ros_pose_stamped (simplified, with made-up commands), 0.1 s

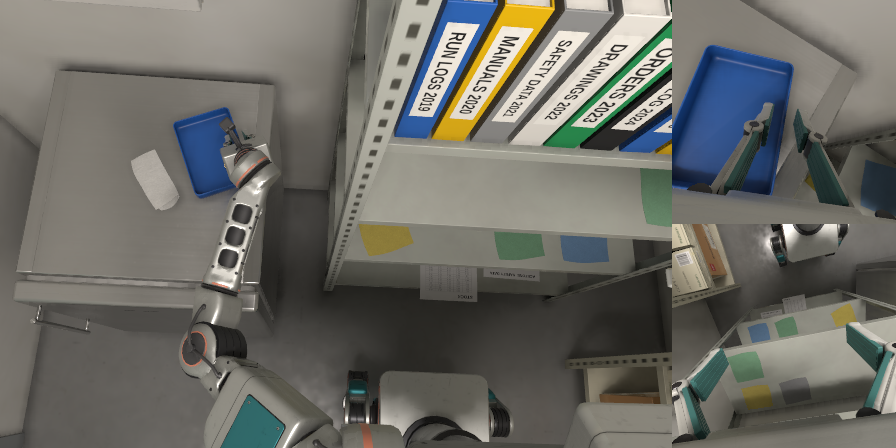R 364 -208 538, 0 0 -100, 0 100 0, 144. L 745 547 61, 61 26 -74, 40 -92 0, 29. Camera 212 372 1258, 27 -5 -96, 4 -100 6
right_pose: {position: {x: 0.3644, y: -0.2084, z: 0.5385}, orientation: {x: 0.000, y: -1.000, z: 0.000, w: 0.000}}
right_gripper: {position: 0.1439}
left_pose: {position: {x: 0.7452, y: 0.5473, z: 0.0607}, orientation: {x: -0.915, y: -0.190, z: -0.350, w: 0.071}}
left_gripper: {position: 0.0290}

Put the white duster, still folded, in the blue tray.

right_pose: {position: {x: 0.3643, y: -0.2080, z: 0.5386}, orientation: {x: 0.000, y: -1.000, z: 0.000, w: 0.000}}
left_pose: {position: {x: 0.7189, y: 0.5739, z: 0.0767}, orientation: {x: -0.922, y: -0.204, z: -0.323, w: 0.068}}
